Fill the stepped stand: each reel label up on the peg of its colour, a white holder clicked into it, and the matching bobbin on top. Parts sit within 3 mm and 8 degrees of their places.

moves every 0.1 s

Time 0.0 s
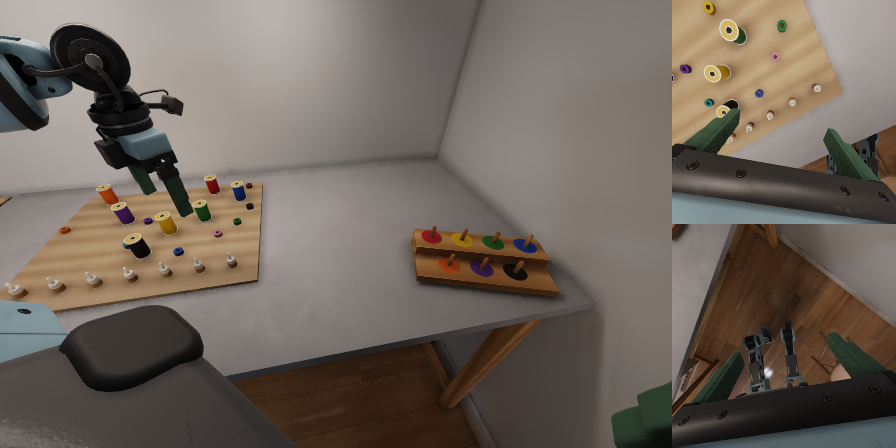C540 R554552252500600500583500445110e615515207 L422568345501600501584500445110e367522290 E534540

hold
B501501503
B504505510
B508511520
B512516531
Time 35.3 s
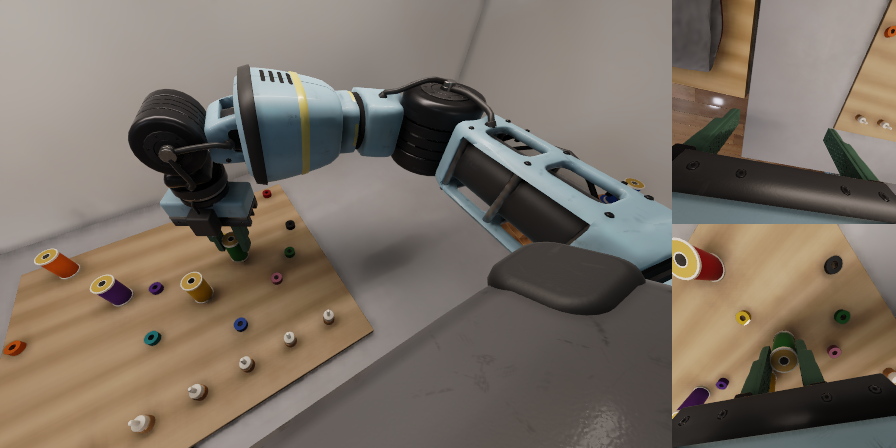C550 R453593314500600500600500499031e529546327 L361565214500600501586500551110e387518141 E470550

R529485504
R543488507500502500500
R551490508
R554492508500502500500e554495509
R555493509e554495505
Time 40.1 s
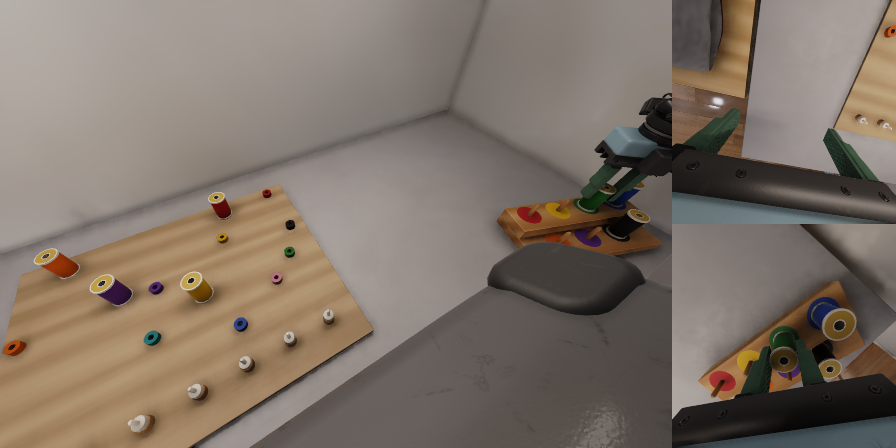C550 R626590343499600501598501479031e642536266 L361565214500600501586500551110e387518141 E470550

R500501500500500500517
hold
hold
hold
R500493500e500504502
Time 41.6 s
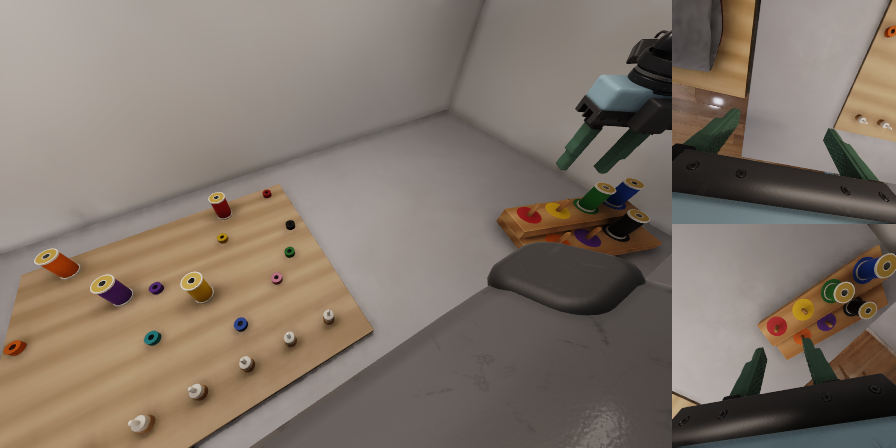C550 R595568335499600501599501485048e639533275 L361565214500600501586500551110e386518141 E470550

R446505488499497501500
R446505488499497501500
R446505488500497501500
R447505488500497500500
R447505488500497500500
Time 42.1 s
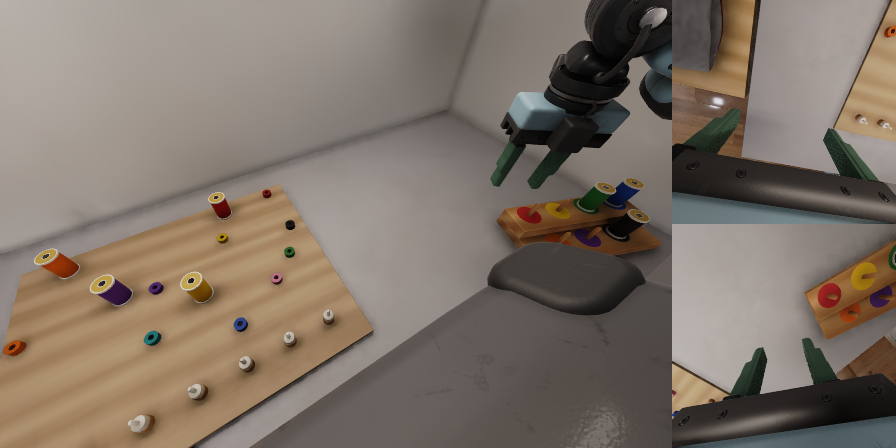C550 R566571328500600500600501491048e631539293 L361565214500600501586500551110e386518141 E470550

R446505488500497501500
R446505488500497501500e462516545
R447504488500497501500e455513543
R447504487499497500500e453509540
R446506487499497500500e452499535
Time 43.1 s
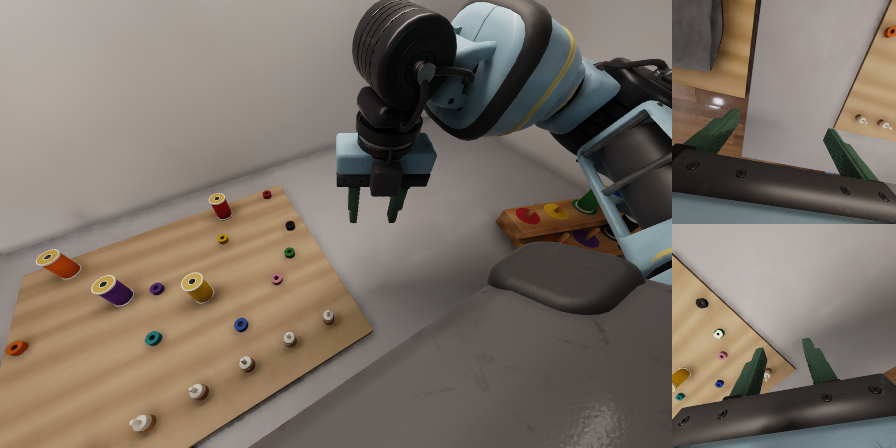C550 R508576314500600500600500502048e582541330 L361566214499600501586500551110e386519141 E470550

R447505486499497500500e444494510
R447504487500497500500
R447504487500497501500
R447506486500497501500
R447505487500497501500
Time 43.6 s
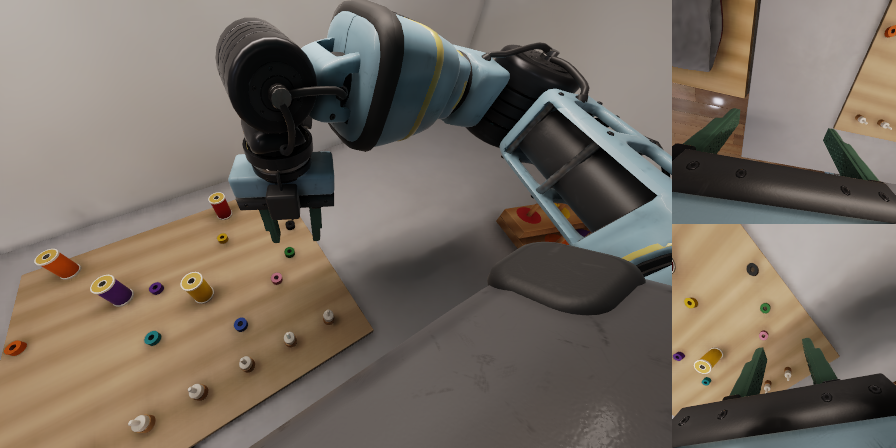C550 R480578307500600500600500507048e551539333 L361565214500600501586500551110e386518141 E470550

R447505487500497500500
R448506487500497500500
R448507486500497501500
R450510487500497501500
R454515489500497501500
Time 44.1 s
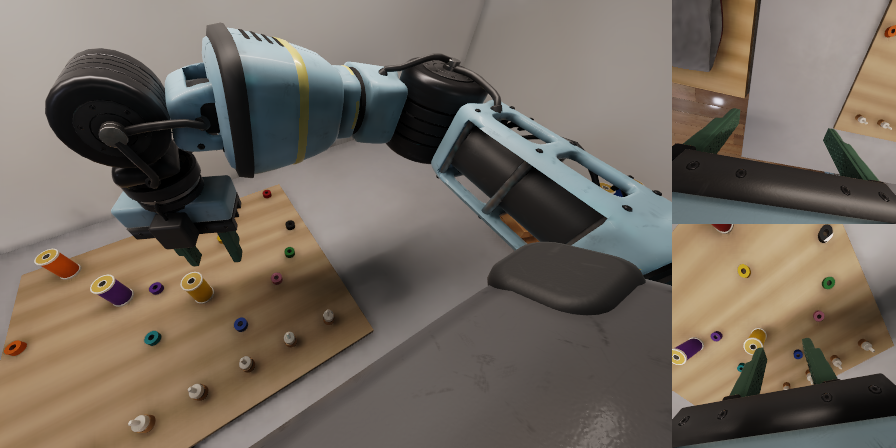C550 R452582299501600499599499513048e524540325 L361565214500600501586500551110e386518141 E470550

R465517492
R480517495500499500500
R491512499
R497507500500499501500
hold
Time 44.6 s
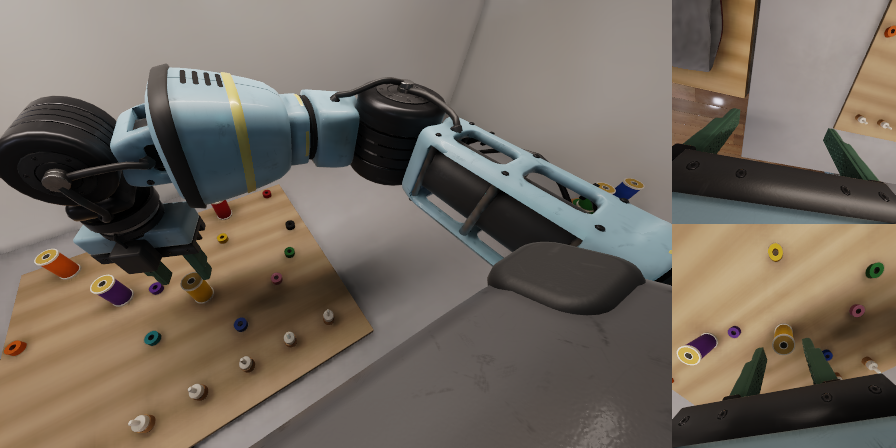C550 R441589296500600500599500515048e514543320 L361565214500600501586500551110e386518141 E470550

hold
hold
R500509501
R500518501
R500520500
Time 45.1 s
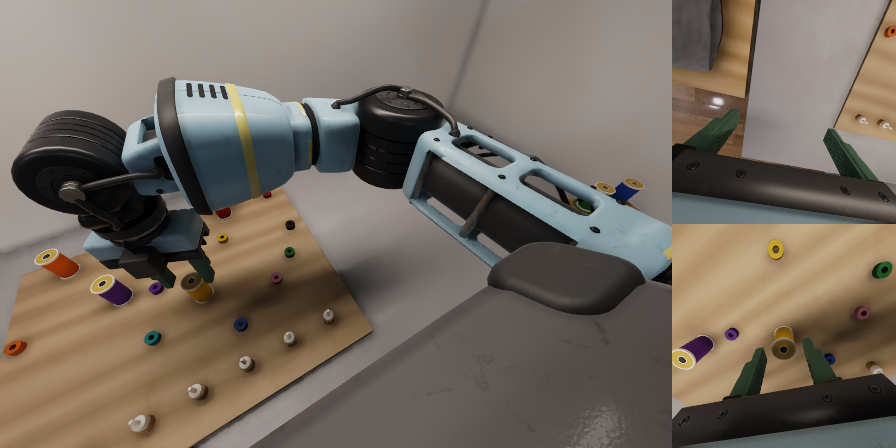C550 R441593296500600499599500515048e515546320 L361565214500600501586500551110e386518141 E470550

R500517500
R500512500
R500506500
R500502500
hold
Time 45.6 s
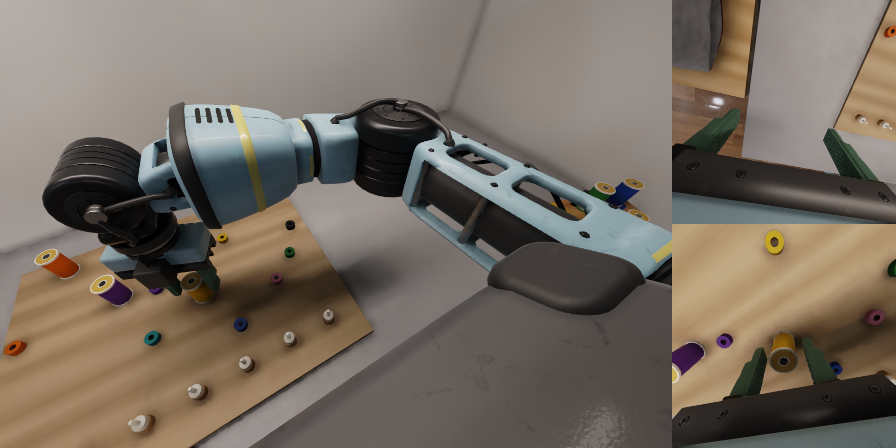C550 R441598296500600500599500515048e515549320 L361565214500600501586500551110e386518141 E470550

R500500500500500500460
R500500500500500500460
R500500500500500500461
hold
hold
hold
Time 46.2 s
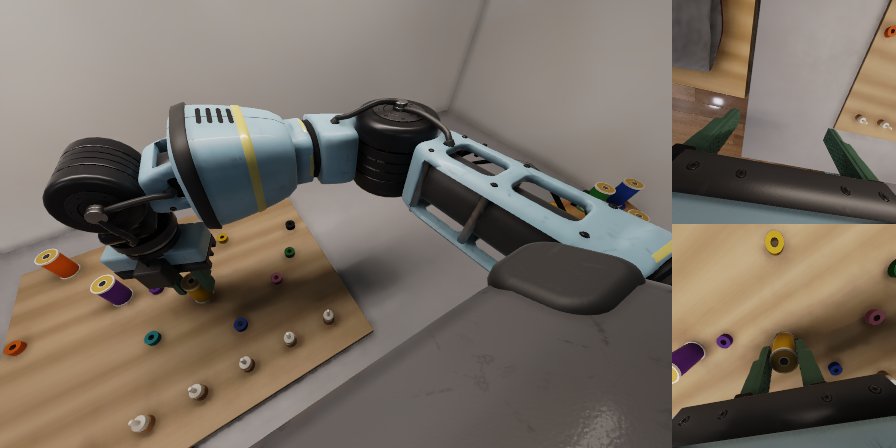C550 R441598296500600500599500515031e515549320 L361565214500600501586500551110e386518141 E470550

R500491500
R502483501
R513481504500501500500e510487507
R527485507500502500500
R541488510500502500500
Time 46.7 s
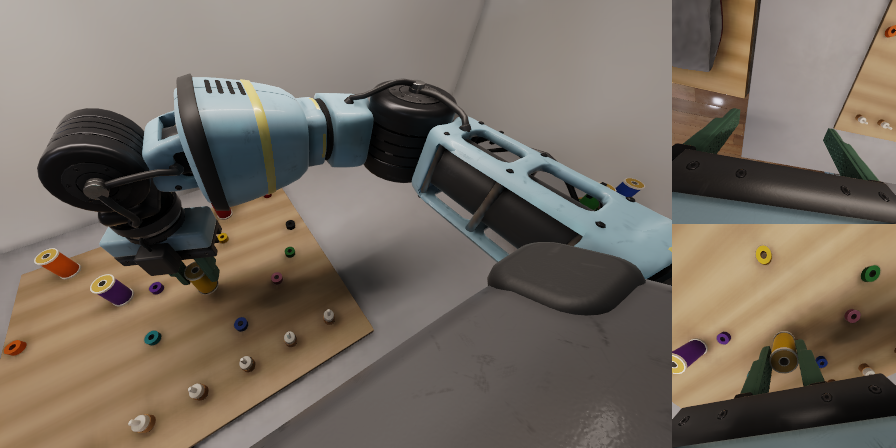C550 R447591298500600500599500514031e520544323 L361565214500600501586500551110e387518141 E470550

R550490513500502500500
R553492514500502499500
R553493513500502499500
R554494513499502499500
R554494514499502500500
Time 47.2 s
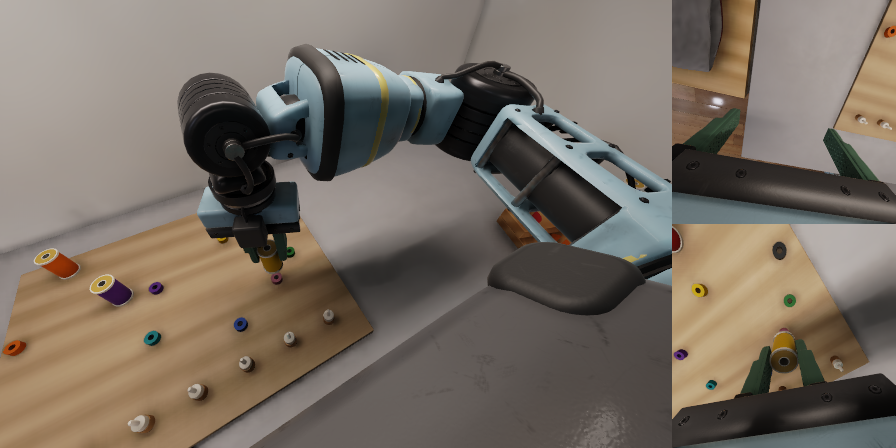C550 R475587305500600500599501510031e547543332 L361565214500600501586500551110e387518141 E470550

R554494514500502500500e556497504
R554494513500502499500e556496500
R553494513500502499500e557498496
R553494514e557498491
R553495514500502499500e558499487
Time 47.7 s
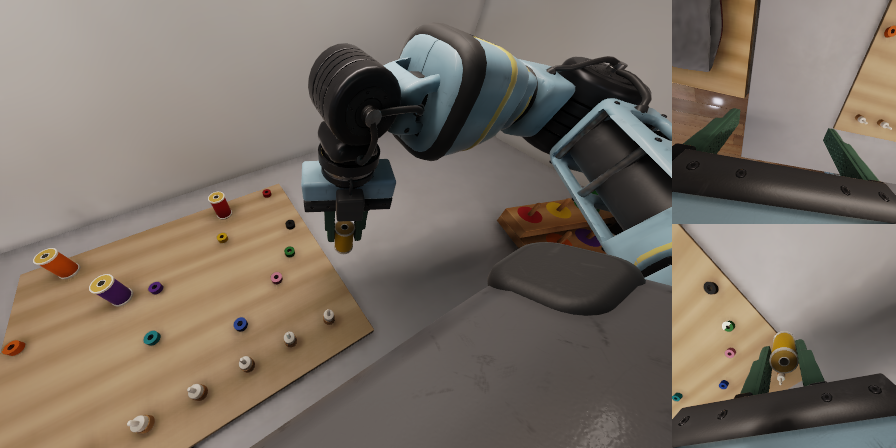C550 R504583313499600500600501507031e578542331 L361565214500600501586500551110e387518141 E470550

R553494513e557499482
R553494513500502499500e558498477
R553494514500502500500
R554495513500502500500
R554494513500502499500
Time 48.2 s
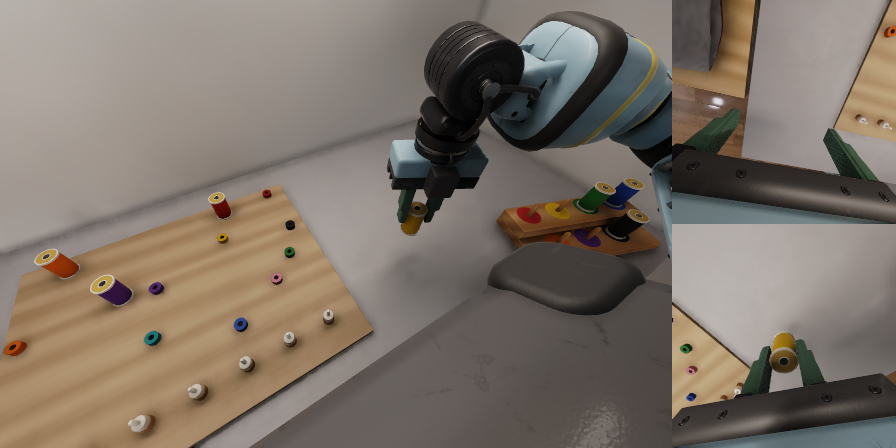C550 R532581320499600500600501503031e609542318 L361565214500600501586500551110e386519141 E470550

R553494513500502499500
R553494513500502499500
R553494513500502499500
R553494513500502500500
R554494513500502500500
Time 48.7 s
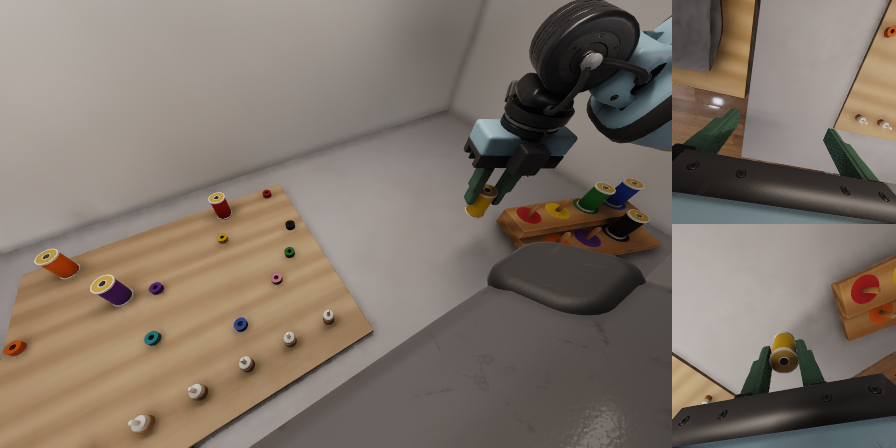C550 R561578327499600500600501500031e630542296 L361565214500600501586500551110e386519141 E470550

R554494513500503499500e521502465
R553494513
R553494513500502499500
R554495513500502499500
R553497513501502500500
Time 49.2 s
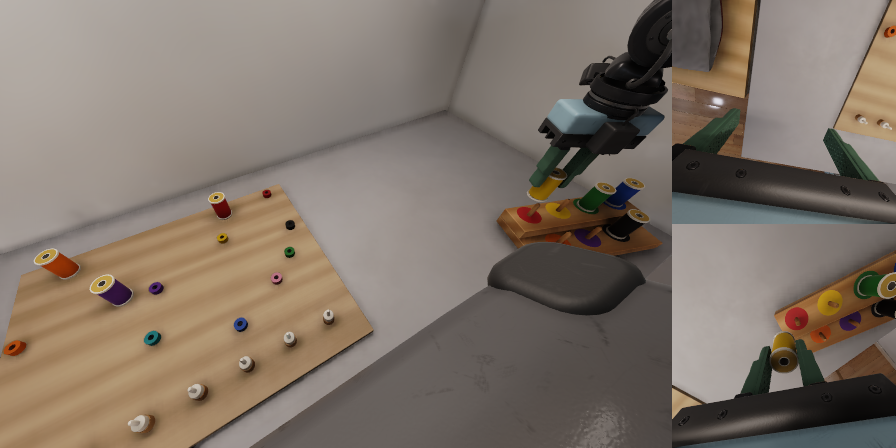C550 R590574335499600499600501496031e639542278 L361565214500600501586500551110e386518141 E470550

R550502512501502500500
R545507510500502499500
R531511507
R515512504
R505509502
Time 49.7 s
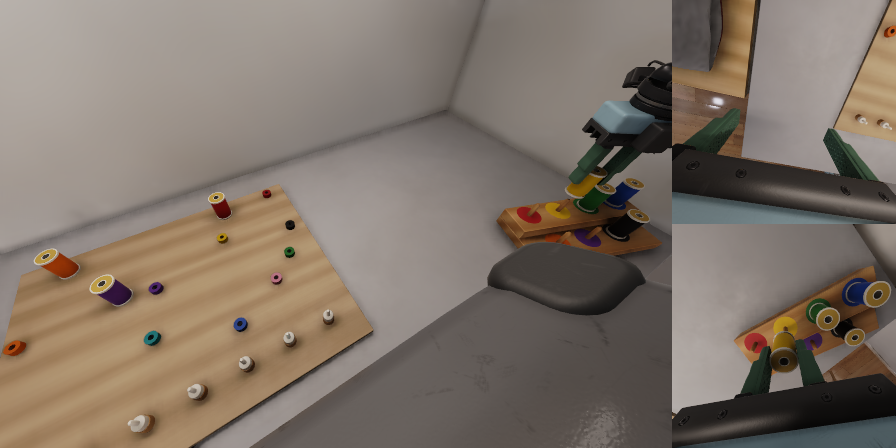C550 R610578339499600500600501493031e641541271 L361565214500600501586500551110e386518141 E470550

R502504501
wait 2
R499500500
hold
R499501500
R499504500
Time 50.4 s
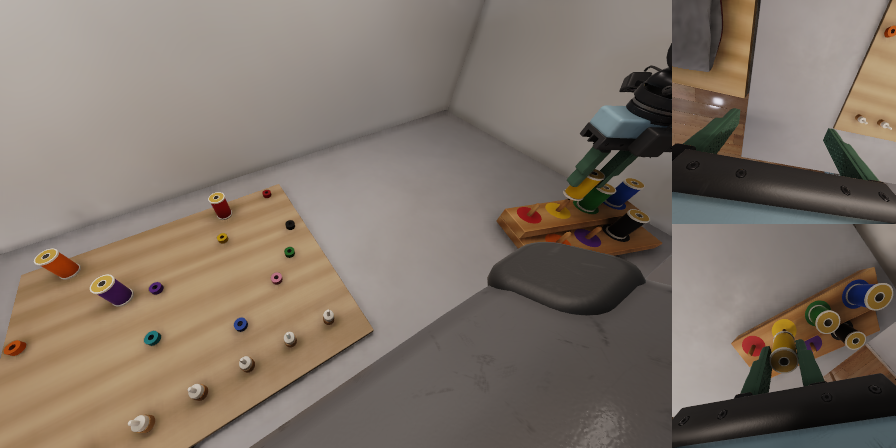C550 R610580340499600500600501493031e641541270 L361565214500600501586500551110e386518141 E470550

R499507500
R500510499
R500512499
R500516500
R500520500
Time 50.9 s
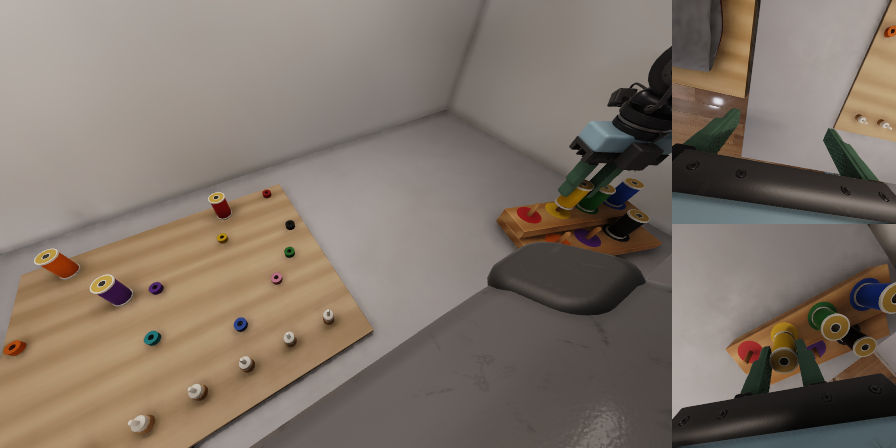C550 R610587339499600500600501493031e641541269 L361565214500600501586500551110e386518141 E470550

R500516500
R500509500
R500504500
hold
hold
R500500500500500500517
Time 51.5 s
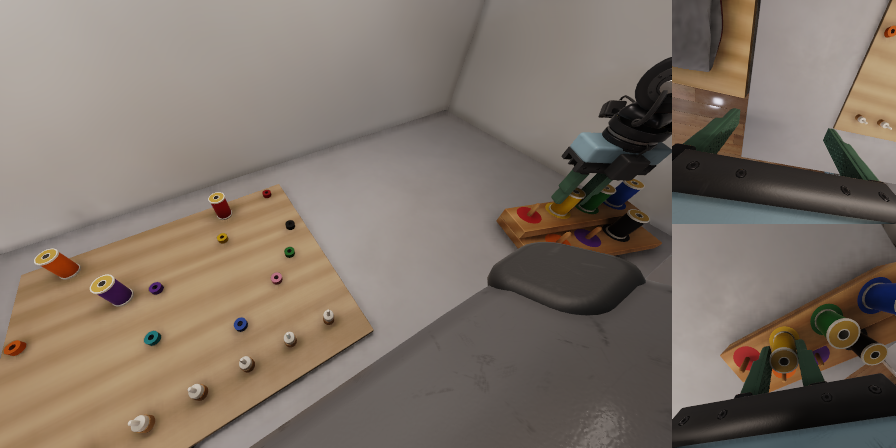C550 R610590340499600500600501493031e642541269 L361565214500600501586500551110e386518141 E470550

hold
hold
hold
R500498500
R500489500
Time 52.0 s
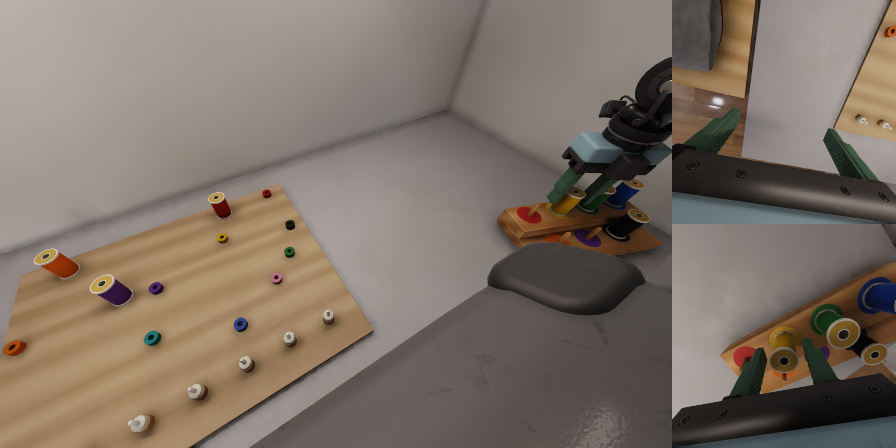C550 R610590339499600500600501493048e642541269 L361565214500600501586500551110e386518141 E470550

R499477500
R495464501
R488456502
R474463503
R460476503
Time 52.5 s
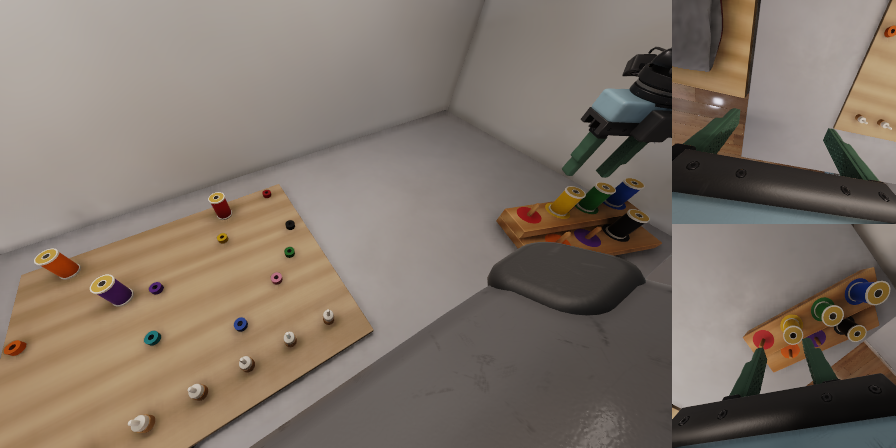C550 R604572340499600500600501493048e640540275 L361565214500600501586500551110e386518141 E470550

R450492501500499500500
R445503499500499500482
R444508495500499500500
R444509493500499501500
R444509491500499501500
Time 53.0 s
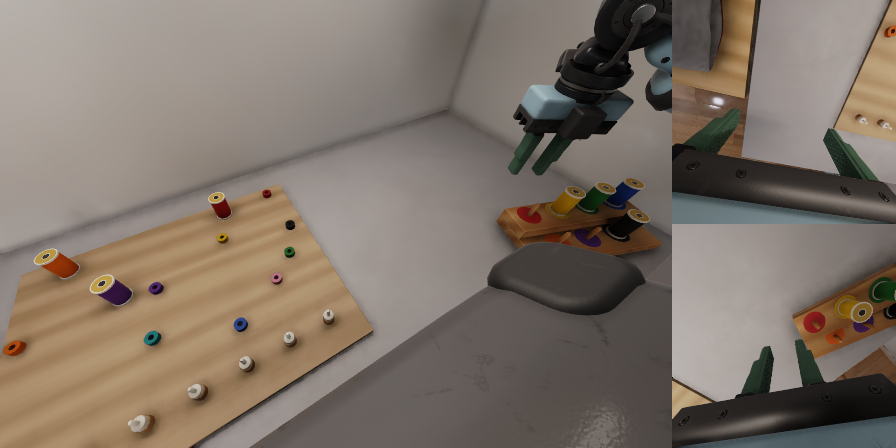C550 R576572338500600500600500495030e633541291 L361565214500600501586500551110e386518141 E470550

R445508488500499500500
R445508486500498500500
R446508483
R447507481500499501500
R448507478e465504533
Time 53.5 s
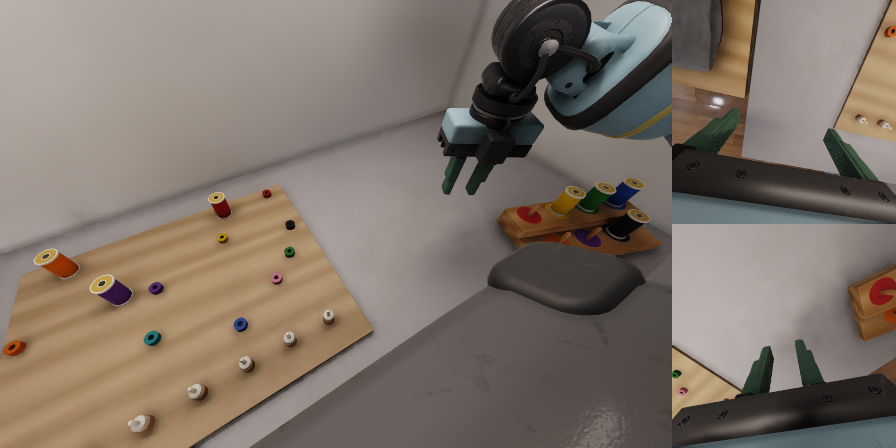C550 R546577330500600500600500497030e618545310 L361565214500600501586500551110e386518141 E470550

R449507476500499501500e463503531
R451507473e457505530
R452508470499499500500e453505529
R454507468499499500500
R455506466500499501500e449497521
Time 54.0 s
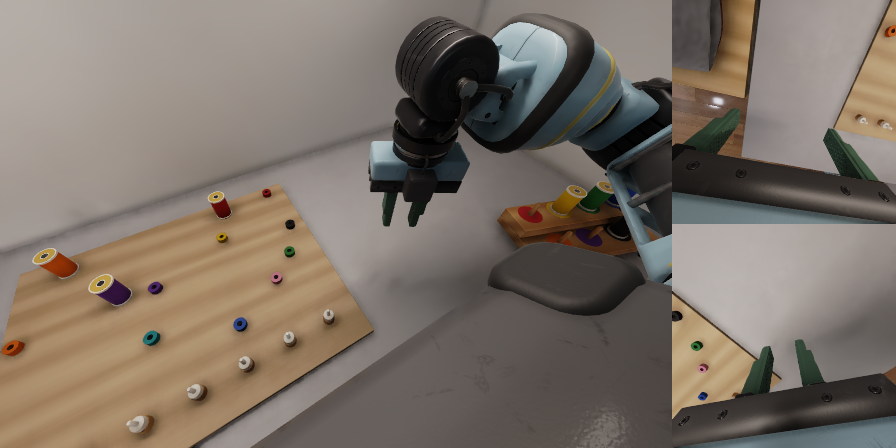C550 R520580314501600500600499499030e593546326 L361565214500600501586500551110e387518141 E470550

R457508463500499501500e448492517
R460510461e447495514
R464512459499499500500e444502510
R468515460e447507506
R474519464499499501500e456510502
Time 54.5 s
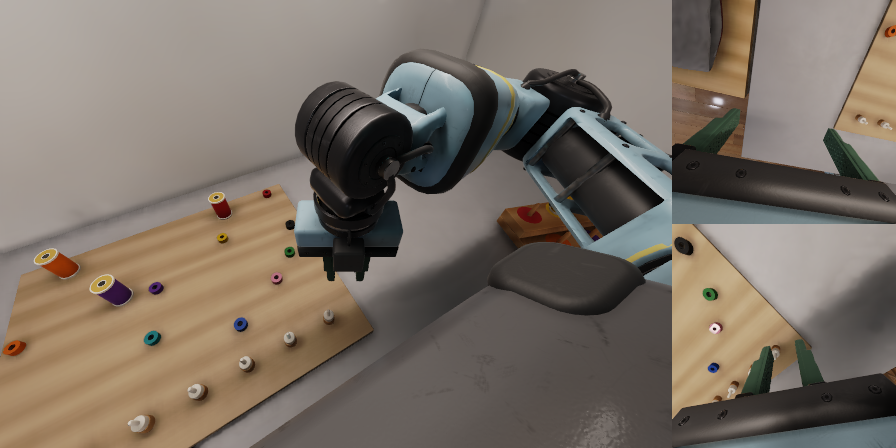C550 R499586293501600500600499500030e564546333 L361565214500600501586500551110e386518141 E470550

R484520476
R493517488
R498510496500499500500
R499505498
hold
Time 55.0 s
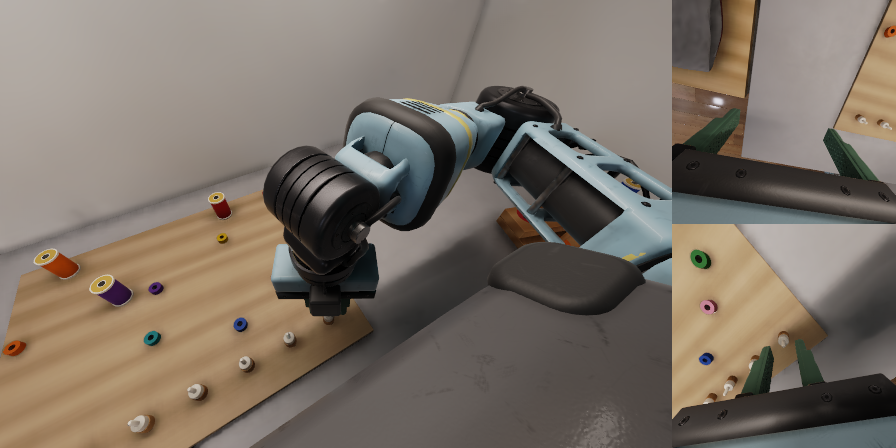C550 R495594286501600500600499501030e555550333 L361565214500600501586500551110e386518141 E470550

hold
hold
R500507501
R500514501
R500516500
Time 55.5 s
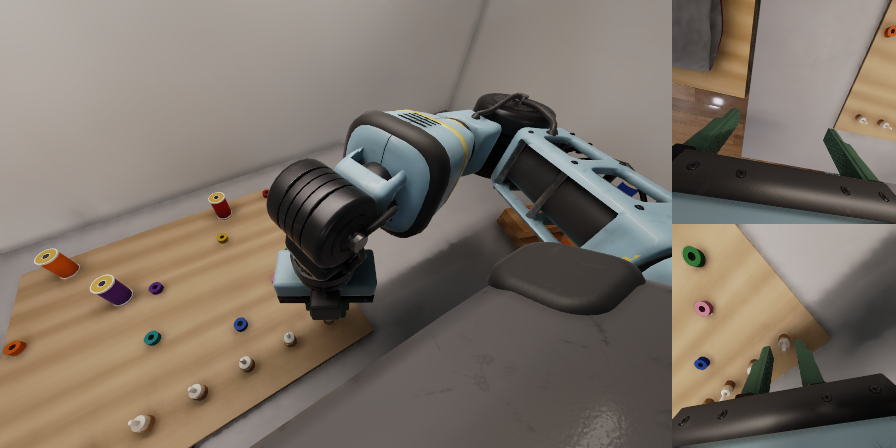C550 R495598287501600500600499501030e556552333 L361565214500600501586500551110e386518141 E470550

R500514500
R500510500
R500505500
hold
hold
R500500500500500500470
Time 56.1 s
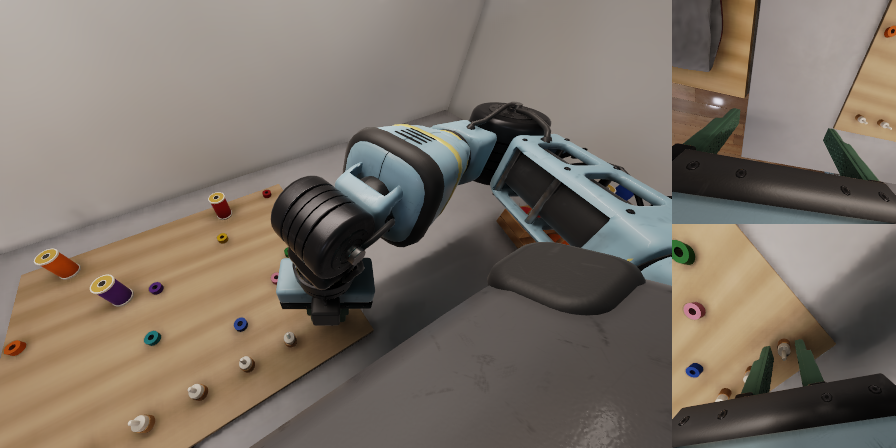C550 R495601287501600500600499501030e556555332 L361565214500600501586500551110e386518141 E470550

hold
hold
hold
hold
hold
R500488500
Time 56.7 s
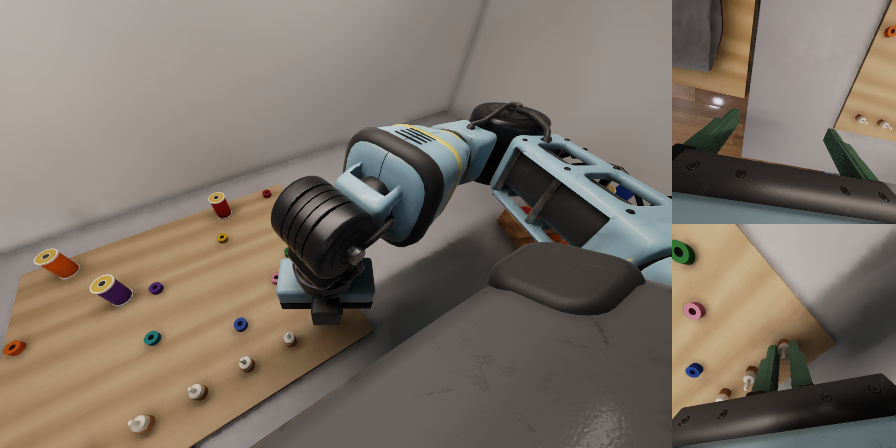C550 R495601287501600500600499501014e556555332 L361565214500600501586500551110e386518141 E470550

R501475502
R507469511500501500500
R514470521500503500500
R523477532500503500500
R531484539500503500500e553489495
